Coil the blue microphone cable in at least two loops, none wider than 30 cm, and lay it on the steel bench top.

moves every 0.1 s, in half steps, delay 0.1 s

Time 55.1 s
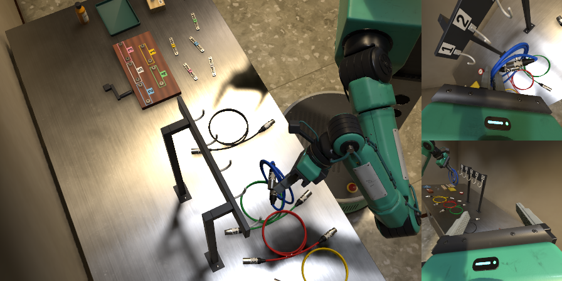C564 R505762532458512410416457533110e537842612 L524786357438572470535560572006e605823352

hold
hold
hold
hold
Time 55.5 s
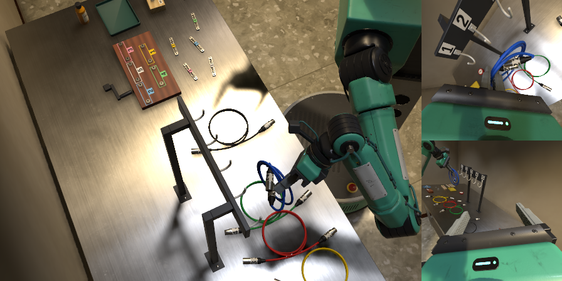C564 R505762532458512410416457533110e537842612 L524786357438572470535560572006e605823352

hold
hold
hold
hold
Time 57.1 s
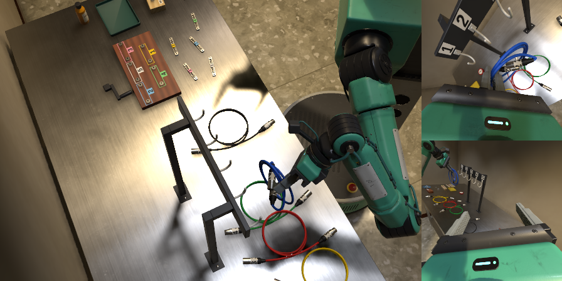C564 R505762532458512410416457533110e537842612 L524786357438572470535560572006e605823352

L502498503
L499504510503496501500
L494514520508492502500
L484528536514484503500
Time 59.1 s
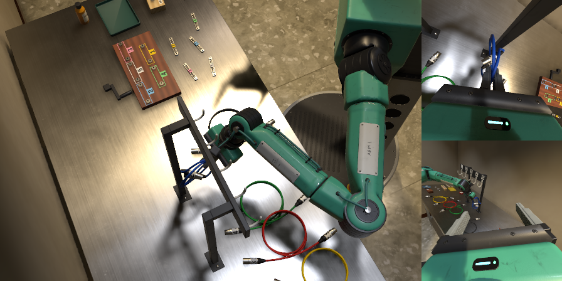C564 R505762532458512410416457533110e537842612 L475842399445582483442477578006e576802347

L514576508531466509500
L530570507531464509500e529530498
L540562508531464509500
L546552509531466509500
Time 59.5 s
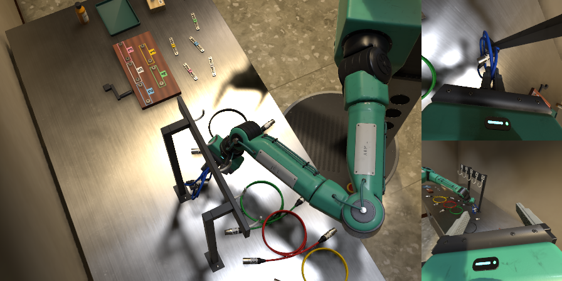C564 R505761532458512410416457533110e537842612 L477859401443581488427456552006e578805347

L550548509528470506500
L547542508519478504500
L545538508513486502500
L538534507506492501500
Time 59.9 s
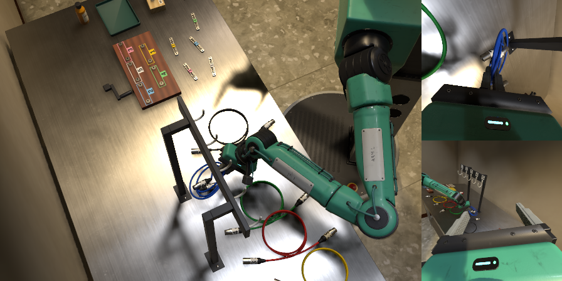C564 R505761532458512410416457533110e537842612 L487870403441580492421444525006e591816349

L529528505
L521518503e517506501
L515510502e507498500
hold
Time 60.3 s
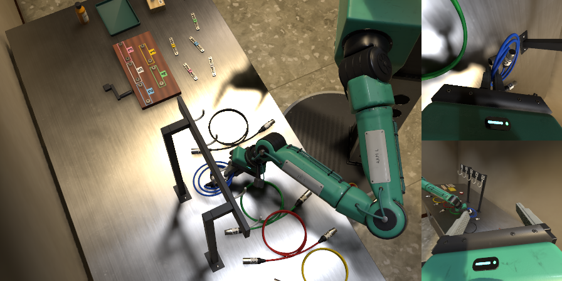C564 R505762532458512410416457533110e537842612 L493876404440580492421443521006e598821350

hold
hold
hold
hold
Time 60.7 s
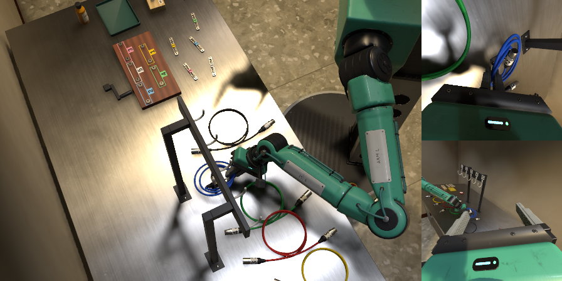C564 R505762532458512410416457533110e537842612 L494877404440580492421443521006e598821350

hold
L502498499
hold
hold
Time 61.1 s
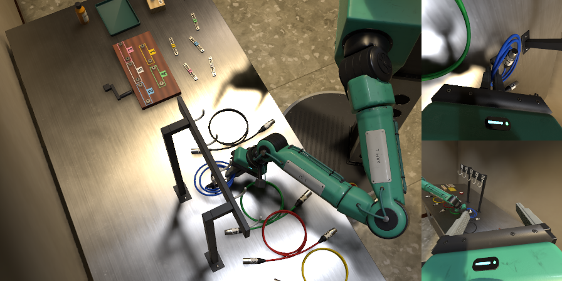C564 R505762532458512410416457533110e537842612 L494877404440580492421443521006e598821350

hold
L504498502500500500510
L504498502500500500503
L504496502
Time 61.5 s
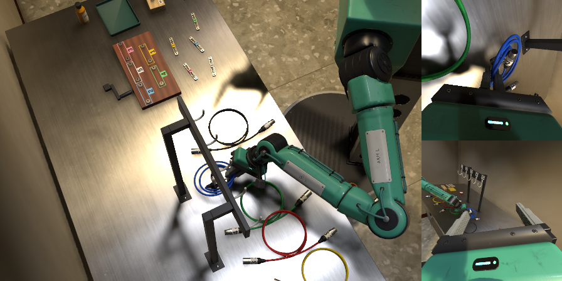C564 R505762532458512410416457533110e537842612 L494877404440580492421443521015e598821350

L504494502500500500505e504510502
L506492501500500500517e508514505
L507492503e506508501
L512484504500500500515
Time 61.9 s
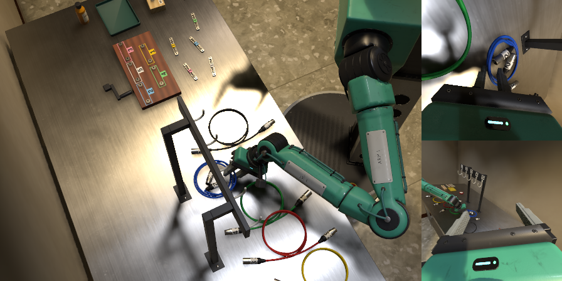C564 R505762532458512410416457533110e537842612 L494876404441580492420443521024e600823351

L522470505
L524456504500500500524e530528514
L515444502e523542519
L498434501500500500537
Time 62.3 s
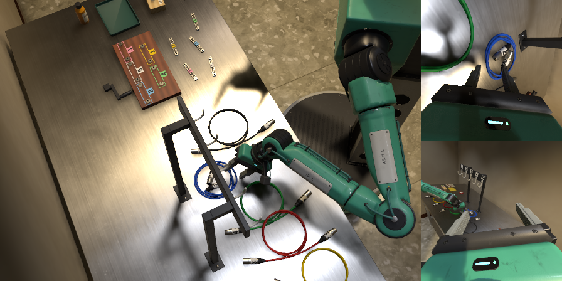C564 R505762532458512410416457533110e537842612 L498871404441580492420443521060e605826353

R501500502 L478428499
L473434498498500501526
L480452498
L490472499
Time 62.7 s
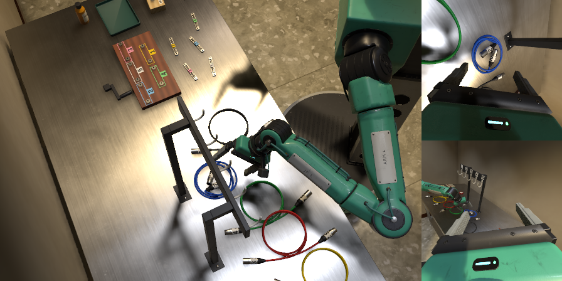C564 R505762532458512410416457533110e537842612 L495856404441580492420443521110e600827352

L498488501
hold
hold
L504488495
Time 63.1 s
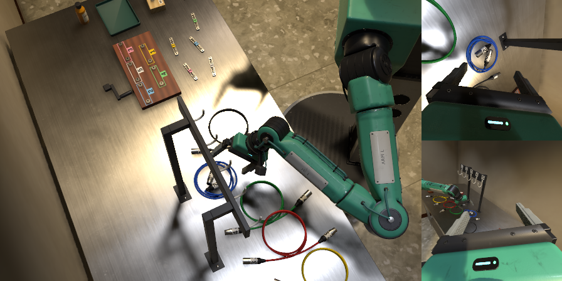C564 R505762532458512410416457533110e537842612 L493853404441580492420443521110e598826352

L507478489e509498499
L512462478e517502501
L518446468e522512505
L520438464e519514507
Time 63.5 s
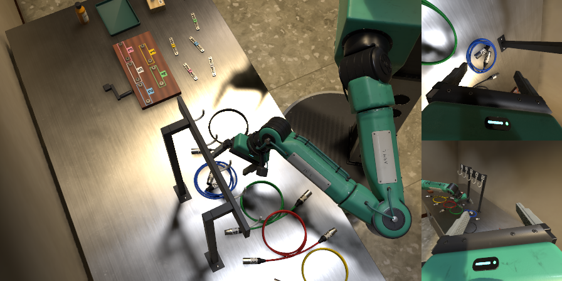C564 R505762532458512410416457533110e537842612 L494849401441580492420443521110e600826352

L518440465500500500500e513510506
L513454475e506504501
L509472485500500500500
L505486492
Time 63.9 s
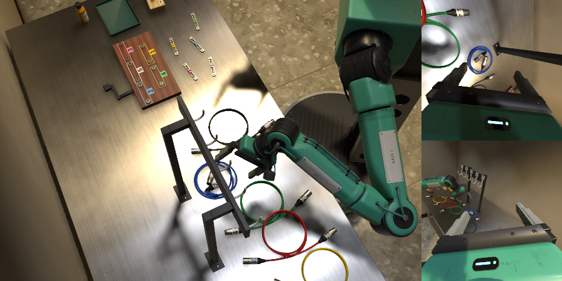C564 R505762532458512410416457533110e537842612 L498837394441580492420443521110e604829354

hold
hold
hold
hold
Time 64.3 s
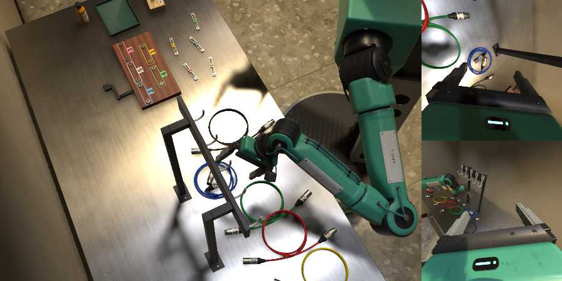C564 R505762532458512410416457533110e537842612 L498835392441580492420443521110e604829354

hold
hold
hold
hold
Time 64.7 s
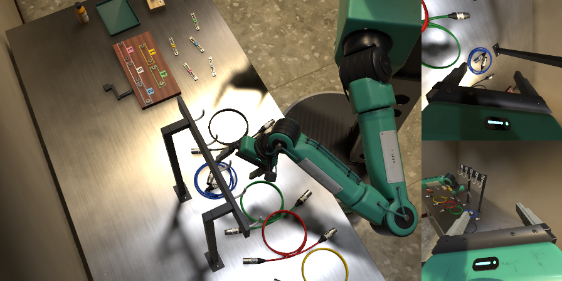C564 R505762532458512410416457533110e537842612 L499835392441580492420443521110e604829354

hold
hold
hold
hold
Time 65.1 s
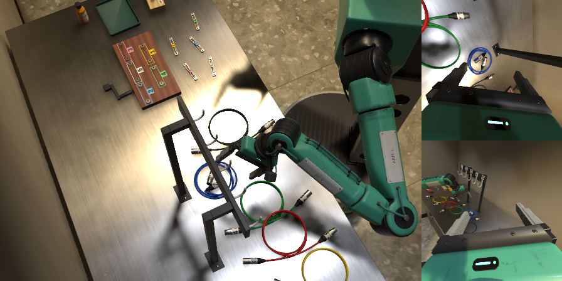C564 R505762532458512410416457533110e537842612 L499835392441580492420443521110e604829354

done
